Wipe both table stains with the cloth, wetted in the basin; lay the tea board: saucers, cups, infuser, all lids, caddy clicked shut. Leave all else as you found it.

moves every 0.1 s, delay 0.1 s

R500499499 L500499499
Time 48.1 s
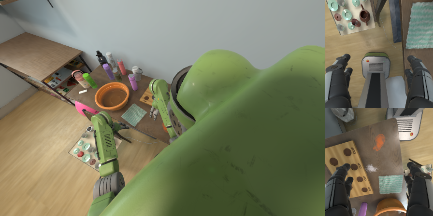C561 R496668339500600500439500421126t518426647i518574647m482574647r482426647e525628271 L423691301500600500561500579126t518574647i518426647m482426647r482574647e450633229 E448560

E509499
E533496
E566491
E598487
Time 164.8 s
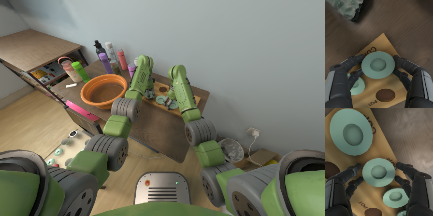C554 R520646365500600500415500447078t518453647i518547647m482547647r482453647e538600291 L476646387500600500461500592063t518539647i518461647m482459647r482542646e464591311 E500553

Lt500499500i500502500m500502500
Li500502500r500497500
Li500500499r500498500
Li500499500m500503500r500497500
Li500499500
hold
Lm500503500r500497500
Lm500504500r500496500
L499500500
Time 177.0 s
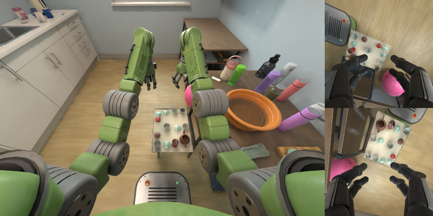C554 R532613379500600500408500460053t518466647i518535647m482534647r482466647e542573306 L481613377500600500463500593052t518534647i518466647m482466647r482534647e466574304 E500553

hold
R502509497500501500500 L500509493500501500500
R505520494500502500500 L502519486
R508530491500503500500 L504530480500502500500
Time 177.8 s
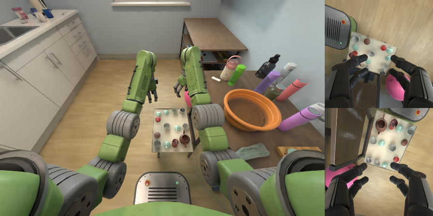C554 R537635375500600500406500466053t518466647i518535647m482534647r482466647e545592300 L483635363500600500468500595052t518534647i518466647m482466647r482534647e465594291 E500553

R511545489500505500500 L505545472500503500500
R511545489500505500500 L504544472500503500500
R511545489500504500500 L504545471500503500500
R511545489500504500500 L504545472500503500500
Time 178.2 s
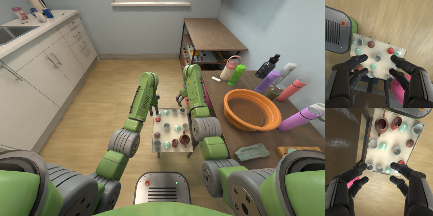C554 R542655370500600500404500473053t518466647i518535647m482534647r482466647e547606295 L485655351500600501473500596052t518534647i518466647m482466647r482534647e464610279 E500553

R510545489501505500500 L504545472499503500500
R510545489501504500500e505521486 L505545472499503500500
R511545489500503500500e505519488 L504545472500503500500e498514487
R511544489500503500500e503510495 L504544472500503500500e495520474
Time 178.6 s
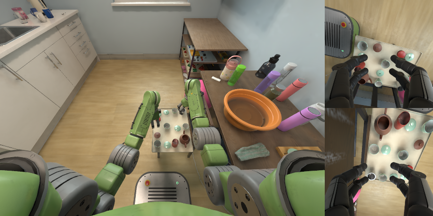C554 R546672367500600500402500478053t518466647i518535647m482534647r482466647e549614290 L487672341500600500477500597052t518534647i518466647m482466647r482534647e463619270 E500553

R511544489 L504544471501503500500
R510544489 L504545472501502500500
R510543490 L504544473500503499500
R508542491 L503542474500503499500
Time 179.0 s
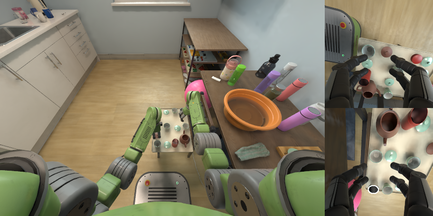C554 R551694362500600499402500480053t518466647i518535647m482534647r482466647e551622286 L489694328500600500482500598052t518534647i518466647m482466647r482534647e460630257 E500553

R506539493 L503540476500503500500
R505532495 L503533481500502500500
R503524497 L502524487
R501512498e500508499 L501513493e499502497
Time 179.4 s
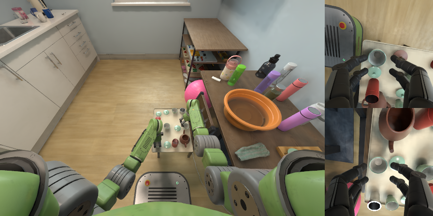C554 R554708360500600499402500480053t518466647i518535647m482534647r482466647e552625286 L491708320500600500484500599052t518534647i518466647m482466647r482534647e459634252 E500553

hold
R500499499
hold
L499499499500501500500
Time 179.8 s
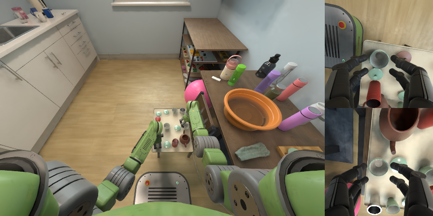C554 R554710360500600500402500480053t518466647i518535647m482534647r482466647e552627285 L491710319500600500484500599052t518534647i518466647m482466647r482534647e458634251 E500553

hold
R500502500e500492504 L500503500e501494502
R500508500 L501509501
R500513500501501500500 L501514501
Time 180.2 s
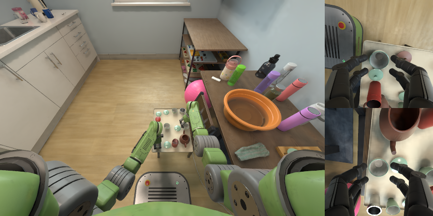C554 R554712360500600500402500480053t518466647i518535647m482534647r482466647e552627286 L491712319500600500485500599052t518534647i518466647m482466647r482534647e458634251 E500553

R500517499 L501517500501500500500
R500515500 L500515499
R500512499 L500512499
R500507499 L500508499
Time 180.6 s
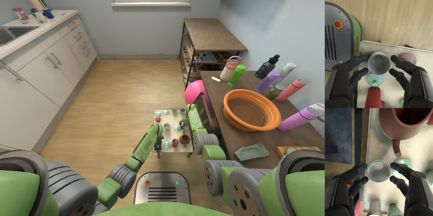C554 R554720360500600500402500481053t518466647i518535647m482534647r482466647e552627289 L491720319500600500485500599052t518534647i518466647m482466647r482534647e459635253 E500553

R500503499
hold
hold
Rt500506500i500495500m500495500r500505500 Lt500495500i500505500m500505500r500495500
L500500500
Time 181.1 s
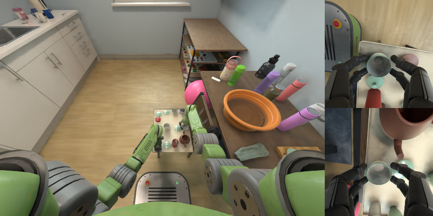C554 R554721360500600500402500481053t518466647i518535647m482534647r482466647e552627289 L491721319500600500485500599052t518534647i518466647m482466647r482534647e459636253 E500553

Rt500506500i500495500m500495500r500505500 Lt500495500i500505500m500505500r500495500
Rt500506500i500495500m500495500r500505500 Lt500495500i500505500m500505500r500495500
Rt500506500i500495500m500495500r500505500 Lt500495500i500505500m500505500r500495500
Rt500501500i500499500m500499500r500505500 Lt500499500i500501500m500502500r500499500
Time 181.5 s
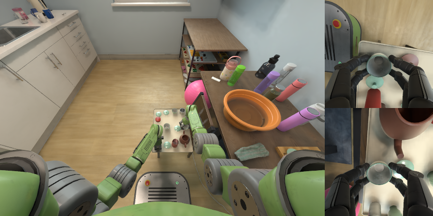C554 R554721360500600500402500481041t518472647i518530647m482529647r482471647e552627289 L491721320500600500485500599042t518529647i518471647m482471647r482529647e459636253 E500553

Rt500503499i500497499m500498499r500502500 Lt500496499i500507498m500507498r500494498
Rt500507498i500492498m500492498r500506498 Lt500493498i500512497m500512497r500489497
Rt500511497i500486497m500486497r500511497 Lt500490497i500515496m500514496r500486496
Rt500512496i500484496m500484496r500513496 Li500514496
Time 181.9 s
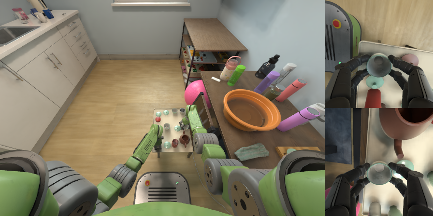C554 R554721360500600500402500481039t519474647i518529647m482529647r482474647e552627289 L491721320500600500485500599039t518527647i518473646m482473647r482528646e459636253 E500553

hold
hold
Li500513497
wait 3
R500490500 L500490500
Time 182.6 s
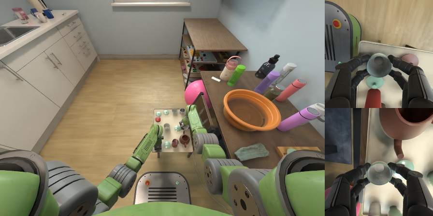C554 R554721360500600500402500481038t519475647i518528647m482528647r482475646e552627289 L491721320500600500485500599038t519527646i518473646m482474646r482527646e459636253 E500553

R500480500 L500479501
R500470499 L499467505
R499463499 L498459510500499500500
R499458502 L497455517500497500500
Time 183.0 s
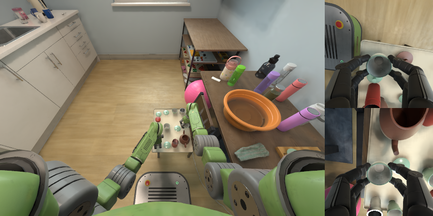C554 R554713360500600501402500481038t519475647i518528647m482528647r482475646e552627286 L491713320500600500485500599038t519527646i518473646m482474646r482527646e459634252 E500553

R498455505 L497454522499497500500
R497454507 L497454525499497500500
R496453509 L496455527500497500500
R495454510 L496455527500497501500
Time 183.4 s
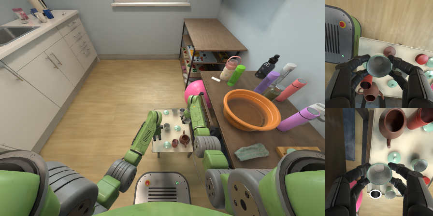C554 R553692362500600501402500481038t519475647i518528647m482528647r482475646e552622285 L490691331501600500480500598038t519527646i518473646m482474646r482527646e461627260 E500553

R494454512 L496455527500497501500
R494454512 L497455527500497500500
R494453513 L496456527500497500500
R494454513 L496456527500497500500
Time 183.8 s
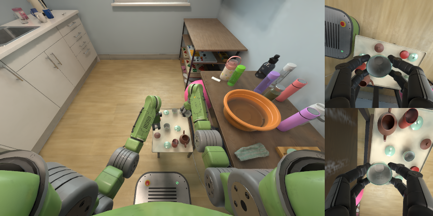C554 R551674367500600501402500481038t519475647i518528647m482528647r482475646e551616289 L488674342500600500476500597038t519527646i518473646m482474646r482527646e463620269 E500553

R494454513500499500500 L496455527500497500500
R494454512 L496455526500497500500
R494454512500499500500 L497455526500497500500
R494454512499498500500 L496455527500497501500
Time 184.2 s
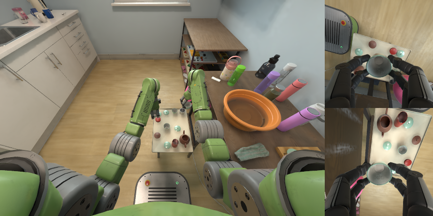C554 R548652373500600501402500480038t519475647i518528647m482528647r482475646e550602298 L486652355501600500471500596038t519527646i518473646m482474646r482527646e465605284 E500553

R494454513 L496455527501497501500
R494454513500499500500 L496455526501497500500
R494455512500498500500 L496456526
R494454512e497460516 L496455526501497500500e501478517
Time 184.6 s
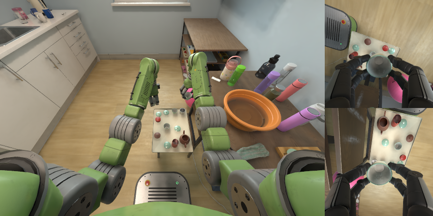C554 R545635379500600500402500478038t519475647i518528647m482528647r482475646e549590303 L485635365500600500468500595038t519527646i518473646m482474646r482527646e467593293 E500553

R494455511500499500500 L496455526501497500500
R495457510500499500500 L496456526500497500500
R495460510501498500500 L497458524500497500500
R495467508e497476513 L497466519
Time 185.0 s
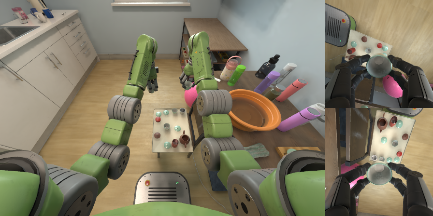C554 R543614385500600500403500476038t519475647i518528647m482528647r482475646e547570310 L483614379500600500463500593038t519527646i518473646m482474646r482527646e468573308 E500553

R497475506 L498474513501499500500
R498486502 L499485506
R499495499
hold
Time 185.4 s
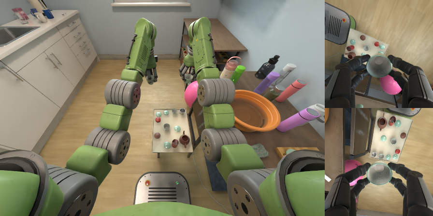C554 R541606387500600500403500475038t519475647i518528647m482528647r482475646e546566313 L482606384500600500462500592038t519527646i518473646m482474646r482527646e468567312 E500553

hold
hold
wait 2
L499499497
hold
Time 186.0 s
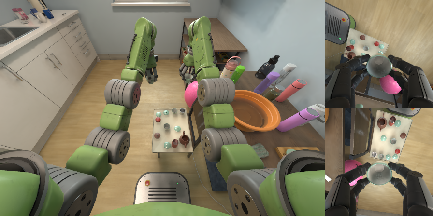C554 R541606387500600501403500475038t519475647i518528647m482528647r482475646e546566313 L482606384500600500462500592038t519527646i518473646m482474646r482527646e468568311 E500553

hold
Rt499510498i501485496m501485496r501512497
hold
B500500498
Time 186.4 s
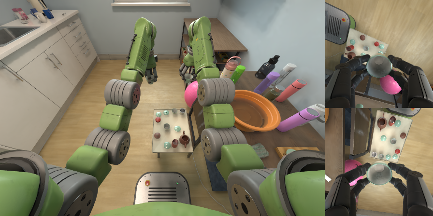C554 R541606387500600501403500475038t519474647i518528647m482528647r482475646e546566313 L482606384500600500462500592038t519527646i518473646m482474646r482527646e468568311 E500553

B500499493
B499498485
B499497477
L501499498500499500500 B498495470
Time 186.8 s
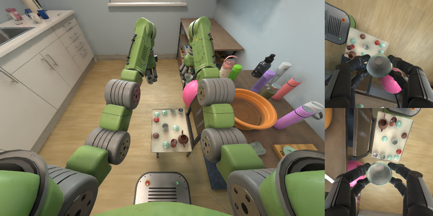C554 R542606387500600501403500475038t518474647i518528647m482528646r482474646e547566313 L482606384500600500462500592038t519527646i518473646m482474646r482527646e468568311 E500553

B498494463
L501499498500500500500 B498494456
B498493449
B497492443
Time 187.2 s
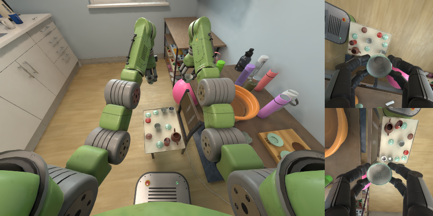C554 R541606387500600501403500475038t518474647i518528647m482528646r482474646e547566313 L482606384500600500461500592038t519527646i518473646m482474646r482527646e468568311 E500553

B496491437
B496491433
B496490428
B496490424
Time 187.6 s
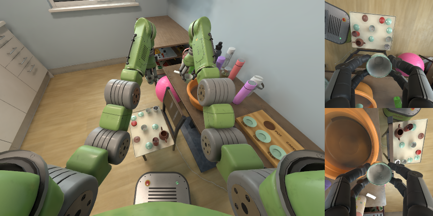C554 R541606387500600501403500475038t518474647i518528647m482528646r482474646e547566312 L482606384500600500461500592038t519527646i518473646m482474646r482527646e468568311 E500553

B496490422
B496489420
B495488419
B495489418
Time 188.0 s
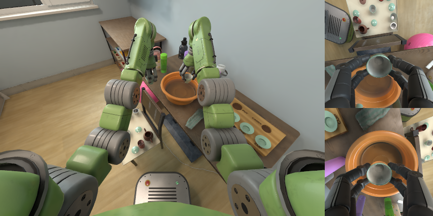C554 R542606387500600501403500475038t518474647i518528647m482528646r482474646e543566314 L482607384500600500461500592038t519527646i518473646m482474646r482527646e464568310 E500553

B495489417
B496489418
B496489420
B496489422
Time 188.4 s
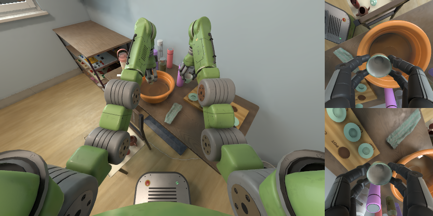C554 R541606387500600501403500475038t518474647i518528647m482528646r482474646e546566313 L482606384500600500461500592038t519527646i518473646m482474646r482527646e467568311 E500553

B495489424
B496490428
B496491432
B497492437
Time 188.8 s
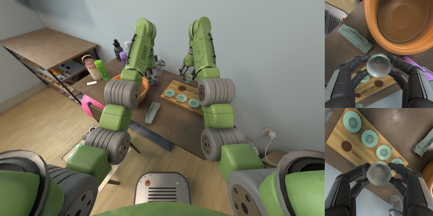C554 R541606387499600501403500475038t518474647i518528647m482528646r482474646e546566313 L482606384500600500461500592038t519527646i518473646m482474646r482527646e467568311 E500553

B497492443
R499499498500500499500 B497493449
R499499498 B498494455
B498495462
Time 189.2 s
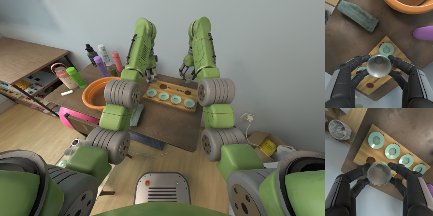C554 R541606387500600500403500475038t518474647i518528647m482528646r482474646e546566313 L482606384500600500461500592038t519527646i518473646m482474646r482527646e467568311 E500553

B498495469
B499496477
B500498484
B500499492
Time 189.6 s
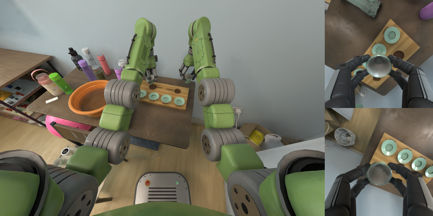C554 R541606387500600501403500475038t518474647i518528647m482528646r482474646e546566313 L482606384500600500461500592038t519527646i518473646m482474646r482527646e467568312 E500553

hold
hold
hold
hold
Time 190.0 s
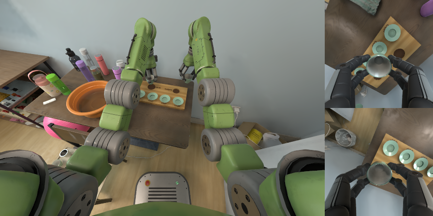C554 R541606387500600501403500475038t518474647i518528647m482528646r482474646e546566313 L482606384500600500461500592038t519527646i518473646m482474646r482527646e468568311 E500553

hold
R497506495500499500500 L500507499
R493514491 L500516499
R489524487499498500500 L499525499
R487529484500497500500 L499529499
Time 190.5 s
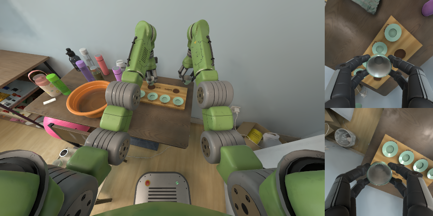C554 R539611385500600500404500474038t518474647i518528647m482528646r482474646e545572310 L482611384500600500461500592038t519527646i518473646m482474646r482527646e468573311 E500553

R485534482500497500500 L499533500
R485536481500497500500 L500533500
R486534482500497500500 L500532499500499500500
R488531485500497500500 L500530499
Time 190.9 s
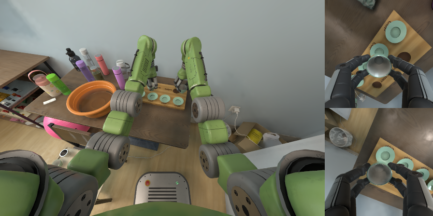C554 R534624379500600500405500470038t518474647i518528647m482528646r482474646e543583305 L482624385500600500461500592038t519527646i518473646m482474646r482527646e468582311 E500553

R491525489499498500500 L500525499
R495519492499498500500 L500519499
R497510496 L500509499
R499503498
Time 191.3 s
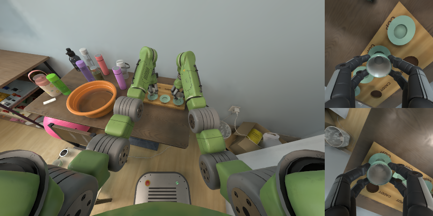C554 R530635374500600500406500466038t518474647i518528647m482528646r482474646e542593300 L482636385500600500461500592038t519527646i518473646m482474646r482527646e467589311 E500553

hold
L499499499
hold
hold
R500507499 L500507498
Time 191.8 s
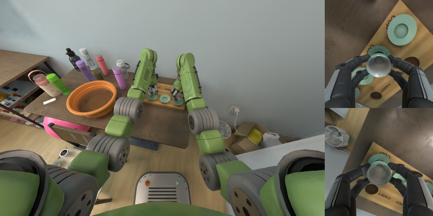C554 R530636374500600500406500466038t518474647i518528647m482528646r482474646e542594300 L482636385500600500461500592038t519527646i518473646m482474646r482527646e467590311 E500553

R500514499 L500514498501500500500
R500514499 L499514499
R499509499t500508497i500489497m500489497r500509498 L499509499t500493498i501510497m501509498r501490498
R499505498t500503499i500496499m500496499r500503499 L500505498t500498499i500503499m500503499r500497499
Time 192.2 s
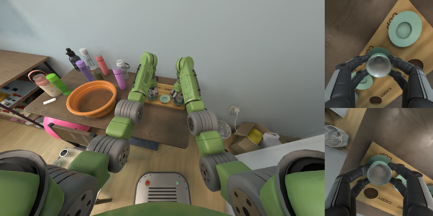C554 R530642374500600500406500466038t518474647i518528647m482528646r482474646e542597300 L482642385500600500461500592038t519527646i518473646m482474646r482527646e467593310 E500553

R500501498t500499500i500501500m500501500r500499500 L500502498t500501500i500499500m500499500r500501500
Rt500499500i500501500m500501500r500499500 Lt500501500i500499500m500499500r500501500
Rt500498500i500502500m500502500r500499500 Lt500502500i500498500m500498500r500502500
Rt500498500i500502500m500502500r500498500 Lt500502500i500498500m500498500r500502500
Rt500493500i500506500m500506500r500494500 Lt500505500i500495500m500494500r500505500
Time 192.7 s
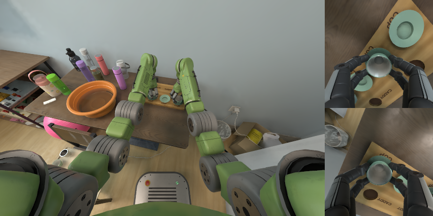C554 R530643374500600500406500466043t519472647i518530647m482530647r482472646e542598300 L482643385500600500461500592043t519529646i518470646m482471647r482530646e467594310 E500553

Ri500506500r500493500 Lr500504500
Ri500503500m500503500r500495500
Rt500499500r500498500
Ri500499500
hold
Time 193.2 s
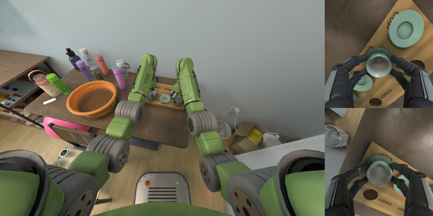C554 R530643374500600500406500466053t519465647i518535647m482535647r482466646e542598300 L482643385500600500461500592052t519534646i518466646m482466646r482534646e467594310 E500553

hold
R500488499 L499490499
R498477497t500498499i500502500m500502500r500497500 L497481498
R489471489501498501500t500492499i500508500m500508500r500491500 L490473497500498500500
R478472479500495500500t500487500i500513500m500513500r500486500 L481470495500496500500
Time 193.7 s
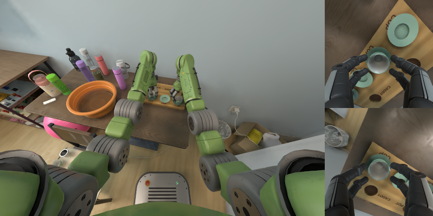C554 R528635372500600500406500465058t519463646i518537647m482537647r482463646e541594298 L480636385500600500460500591052t519534646i518466646m482466646r482534646e466591310 E500553

R468477471500494500500t500486500i500514500m500514500r500486500 L471468493500494500500
R461486465500494500500t500491500 L465470492500493500500
R457498463499493500500 L462472493500492500500
R457507465499493500500 L461475493499493500500
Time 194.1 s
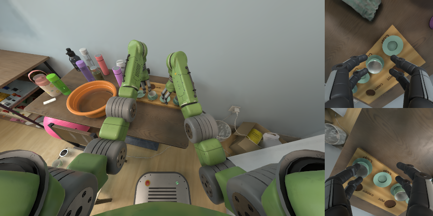C554 R515629361500600501410500457084t519450647i518550647m482550647r482450647e537591291 L469625383500600501452499588052t519534646i518466646m482466646r482534646e462587309 E500553

R458512466499494500500 L462477493499493500500
R461512468499494500500 L466479493499493501500
R469510474499495500500 L473483494500495501500
R477507480500496501500 L480486495500496500500e490484497
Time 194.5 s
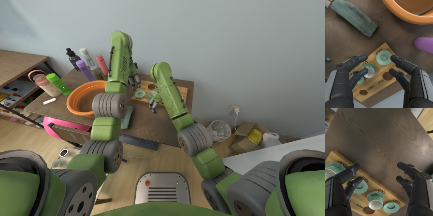C554 R497634347500600500414501449086t519449646i518550647m482551647r482449646e531596282 L453615380500600500443500582052t519534646i518466646m482466646r482534646e454579307 E500553

R488504489500498501500 L490493497
hold
L501500499
hold
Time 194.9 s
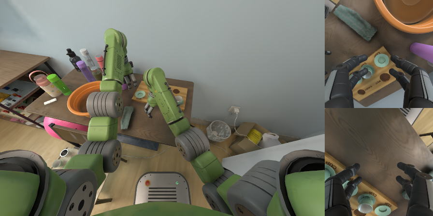C554 R493636343500600500415500447086t519449646i518550647m482551647r482449646e529599279 L449614380500600500441500581052t519534646i518466646m482466646r482534646e451576306 E500553

hold
hold
hold
L501498499
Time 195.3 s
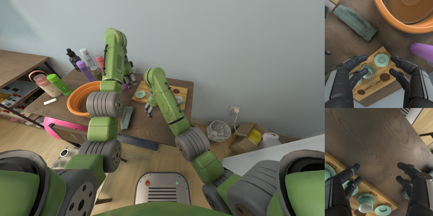C554 R493636343500600500415500447086t519449646i518550647m482551647r482449646e529599279 L449614380500600500441500581052t519534646i518466646m482466646r482534646e451576306 E500553

hold
hold
hold
B500501503
B499505512
